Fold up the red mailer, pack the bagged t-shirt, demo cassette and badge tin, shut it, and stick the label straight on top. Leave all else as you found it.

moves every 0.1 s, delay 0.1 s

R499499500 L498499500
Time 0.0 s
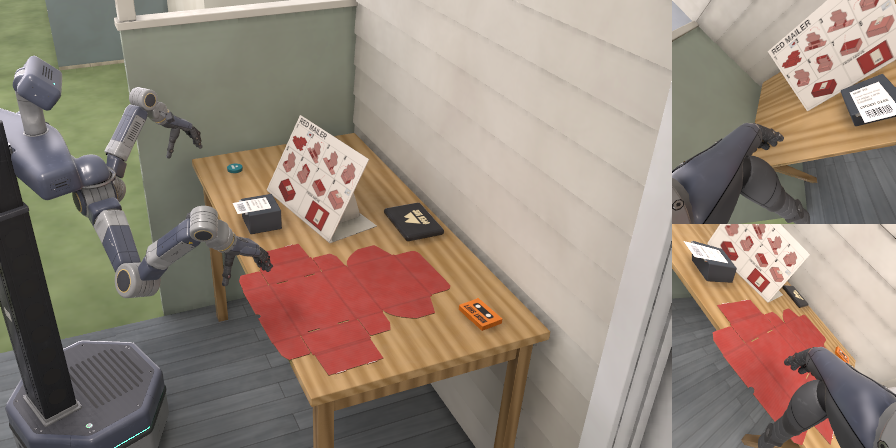C532 R440787645500600500575500566096t515488623i521606624m504606625r487607622l472604602e370788640 L376773803500600500425500434096t515512623i521394624m504394625r487393622l472396602e327774740

B501497499
L499500500 B504489495
B508479491
B512469487
B515461483
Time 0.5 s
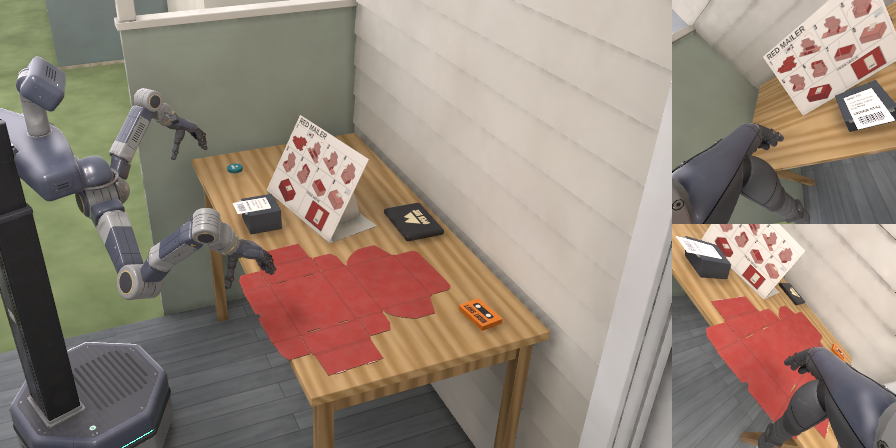C532 R442786641500600500576500565096t515488623i521606624m504606625r487607622l472604602e373788636 L381773800500600500424500435096t515512623i521394624m504394625r487393622l472396602e331774737

B517454480
B518449478
B519446477
B520445476
B519447477
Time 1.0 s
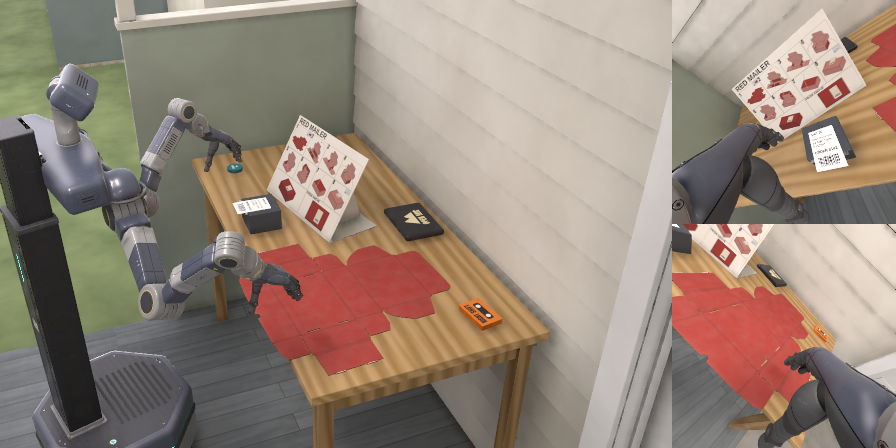C532 R462787611499600500581500558096t515488623i521606624m504606625r487607622l472604602e390788616 L415773775499600500419500442096t515512623i521394624m504394625r487393622l472396602e356774720

B518450479
B516456481
B514463483
B511472487
B507481492
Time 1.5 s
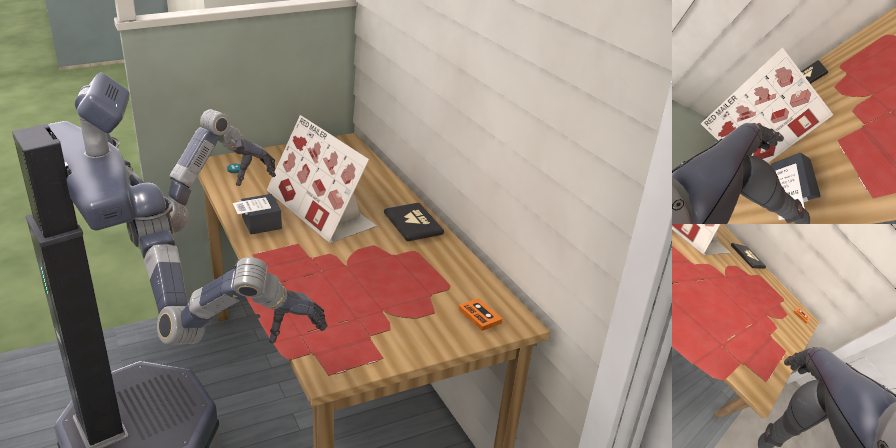C532 R477787585499600500585500552096t515488623i521606624m504606625r487607622l472604602e406788594 L442773752499600501415500448096t515512623i521394624m504394625r487393622l472396602e380774700

R497498502 L497499502 B503491497
hold
hold
hold
hold
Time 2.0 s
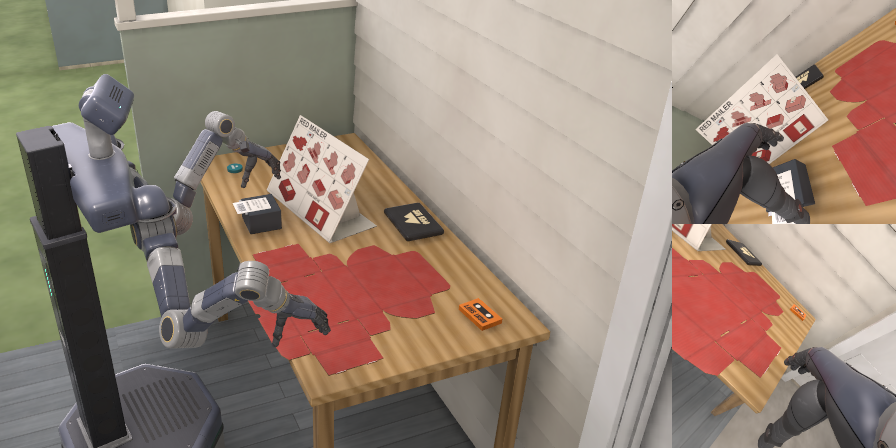C532 R478787582500600500586500551096t515488623i521606624m504606625r487607622l472604602e408788590 L444773749500600500414500449096t515512623i521394624m504394625r487393622l472396602e385774696

hold
hold
R498498501
hold
hold
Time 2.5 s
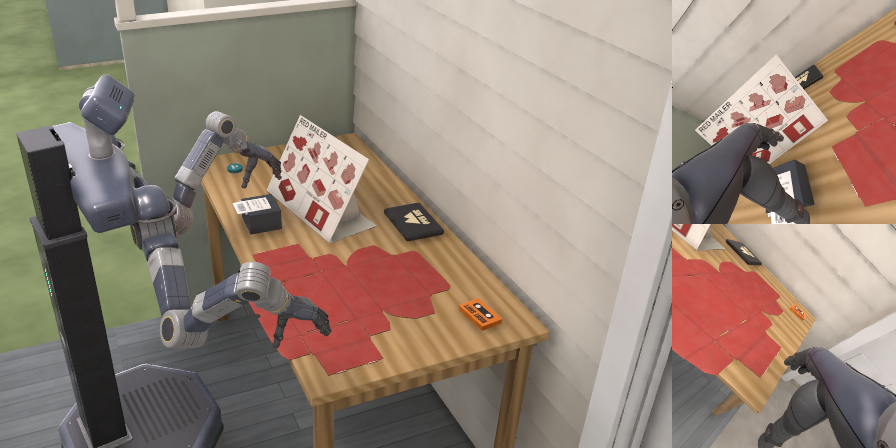C532 R478787582499600500586500551096t515488623i521606624m504606625r487607622l472604602e409788590 L445773749500600500414500449096t515512623i521394624m504394625r487393622l472396602e385774696

hold
L500498501
L502495502501499498500
L505491505503498495500e503505506
L509486507505498492500e506509512
L513481509506497490500e507510514
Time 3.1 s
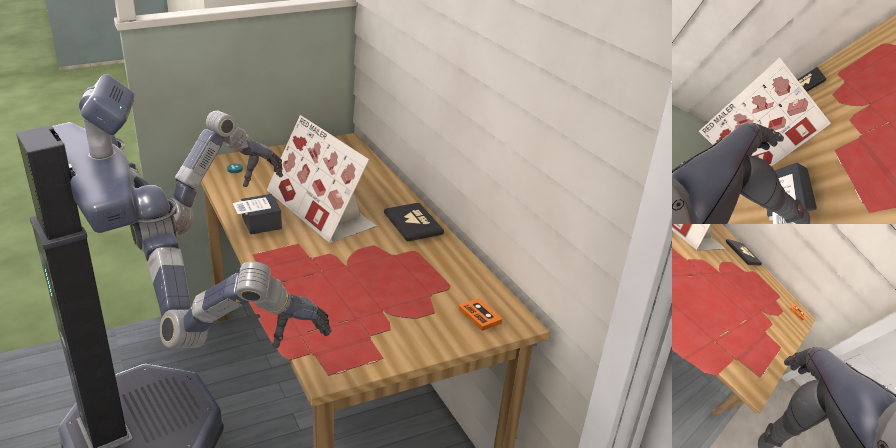C532 R478787582499600500586500551096t515488623i521606624m504606625r487607622l472604602e409788590 L447771750503600502415504447096t515512623i521394624m504394625r487393622l472396602e385775697

L516477509506497488500e509510518
L518474507507498487500e509513521
L519472505509498486500e509515524
L521473501510499485500e508517527
L523476497509501485500e507518530
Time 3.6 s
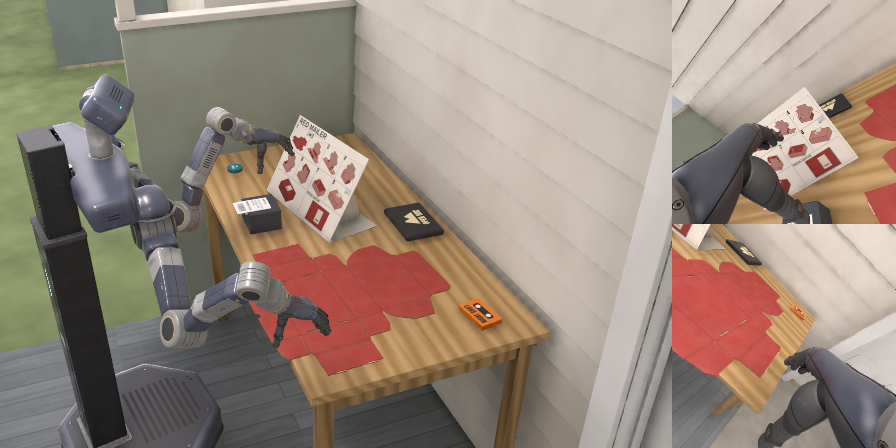C532 R478787582499600500586500551096t515488623i521606624m504606625r487607622l472604602e409788590 L457758754525595517421530446096t515512623i521394624m504394625r487393622l472396602e390781708

L524482492509502486500e506518533
L524489488508504487500e503520535
L524497483507506489500e501519536
L524507480506507492500e499518536
L523518479505508494500e496518535
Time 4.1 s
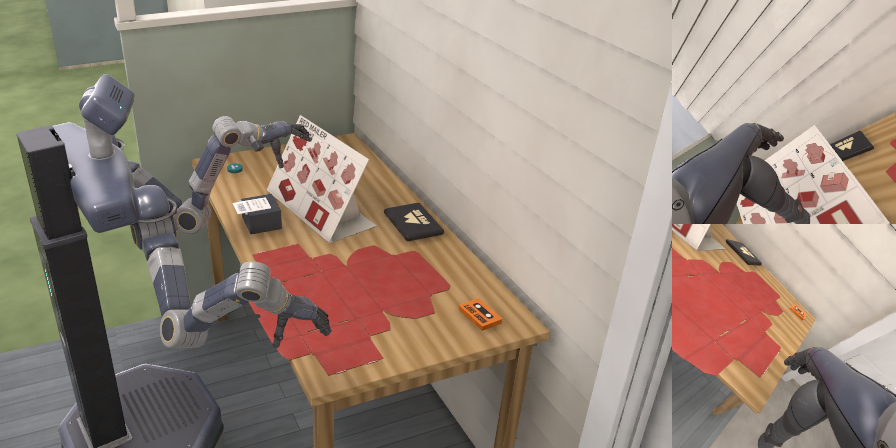C532 R478787582499600500586500551096t515488623i521606624m504606625r487607622l472604602e409788590 L472749749548582530430557457096t515512623i521394624m504394625r487393622l472396602e393791727

L521528478503509496500e494517534
L518537479502509499500e492516532
L515544481500509502500e491514530
L511548483498508503500e490512527
L507549486497507504500e490511524
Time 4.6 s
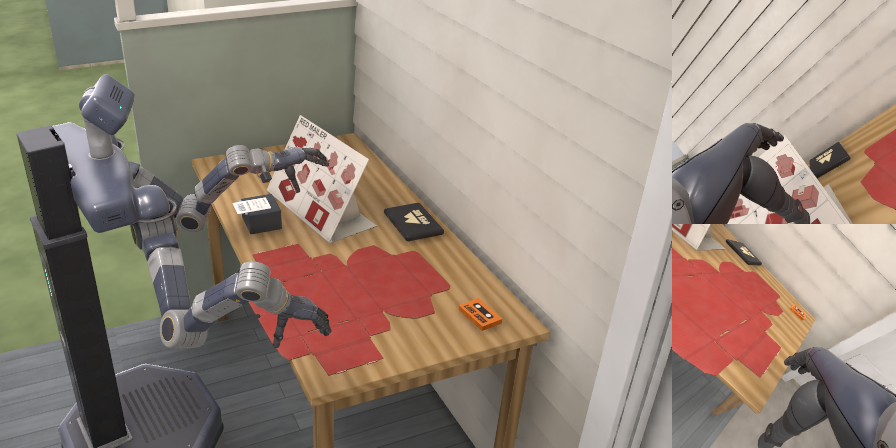C532 R478787582499600500586500551096t515488623i521606624m504606625r487607622l472604602e408788590 L484764738556578527427562471096t515512623i521394624m504394625r487393622l472396602e390800745

L503547489497506505500e490509521
L500543492497504505500e491507517
L499538493497503505500e492506514
L498532495497503504500e494505511
L497522497497502503500e495503508
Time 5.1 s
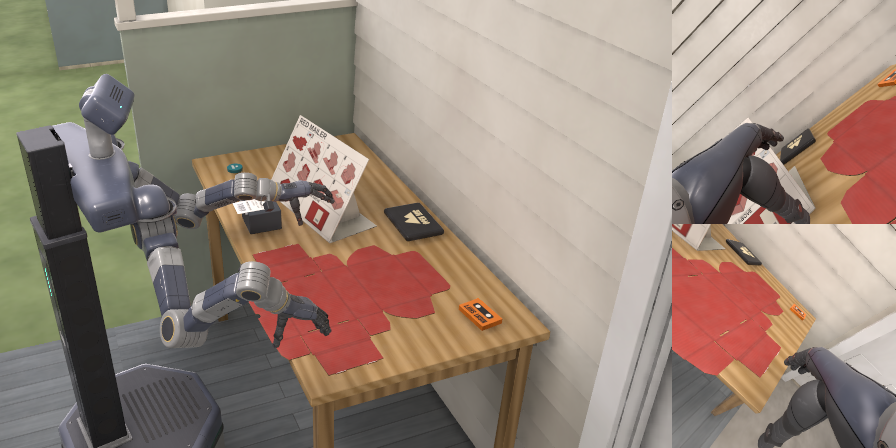C532 R478787582499600500586500551096t515488623i521606624m504606625r487607622l472604602e408788590 L487793730551585517419553477096t515512623i521394624m504394625r487393622l472396602e384805756

L497512499498501502500e498501504
L498505499
hold
hold
hold
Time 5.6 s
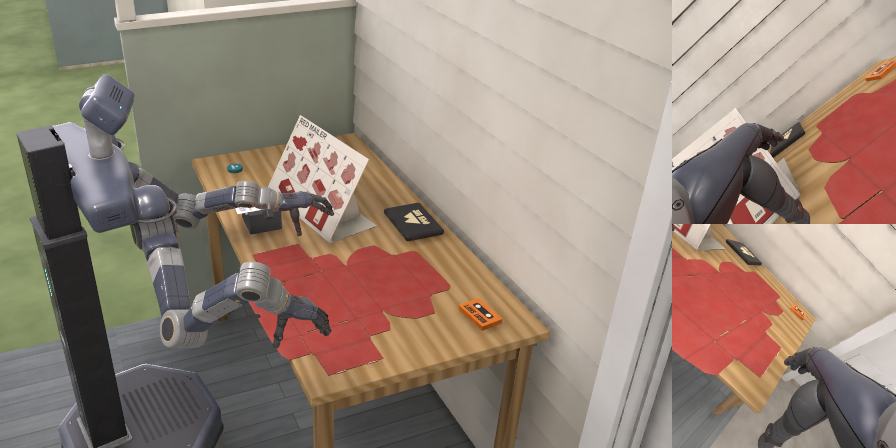C532 R478787582499600500586500551096t515488623i521606624m504606625r487607622l472604602e408788590 L486800729548587513417550477096t515512623i521394624m504394625r487393622l472396602e383806758

hold
L498498501
L497497501
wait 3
R500499501
R508500505501499497500
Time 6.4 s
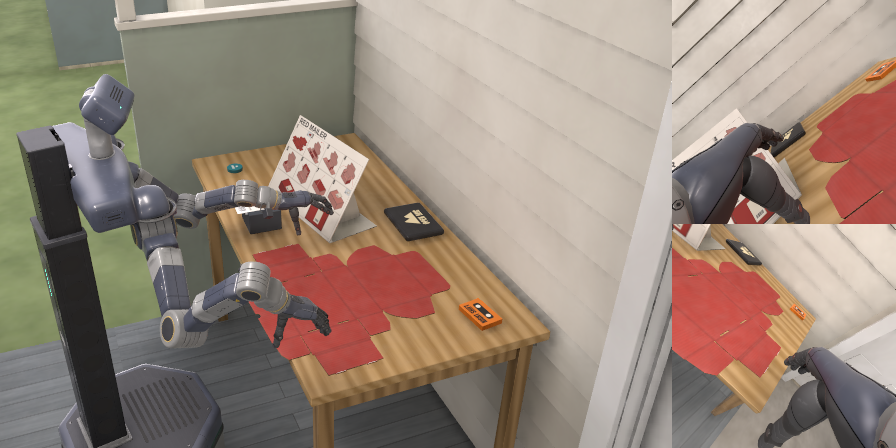C532 R478787582499600500586500551096t515488623i521606624m504606625r487607622l472604602e408788590 L486799729548587513417550477096t515512623i521394624m504394625r487393622l472396602e383806758

R523503513503499493500
R540506524505498489500
R553508534507497486500e526517525
R560509542509498484500e530520532
R562512549510499483500e527522537
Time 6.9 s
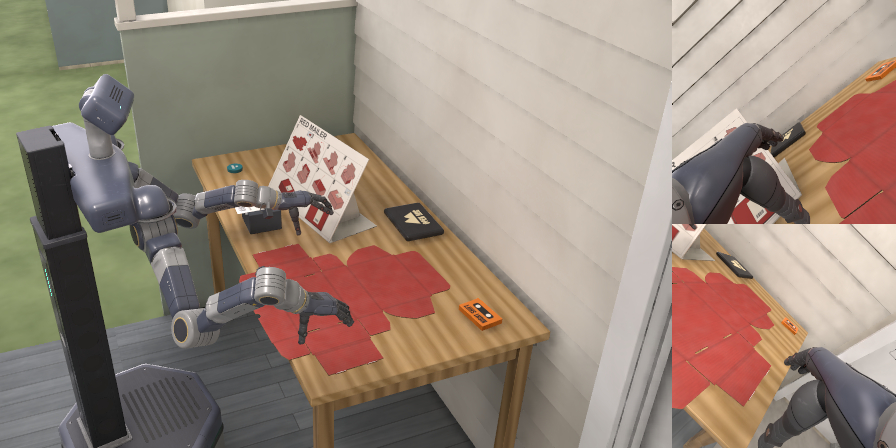C532 R496790592514599508583484554096t515488623i521606624m504606625r487607622l472604602e416793596 L485799729548587513417550477096t515512623i521394624m504394625r487393622l472396602e383806758

R558514551509500484500e523522538
R549515549509501487500e518520537
R538514543508502490500e512517533
R527512533506502492500e507513526
R515507520503502495500e503509517
